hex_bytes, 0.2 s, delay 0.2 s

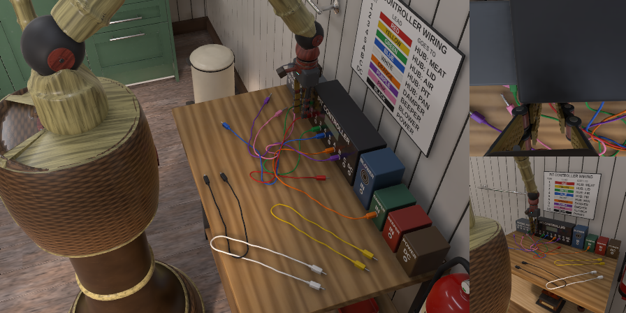R 193 1017 1214, 0 100 0, 31 0 -95, 22. Base. Camera 1088, -2 71 70, 100 3 0

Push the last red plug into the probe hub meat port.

63073F7C47F07FD4CFCB7800800800
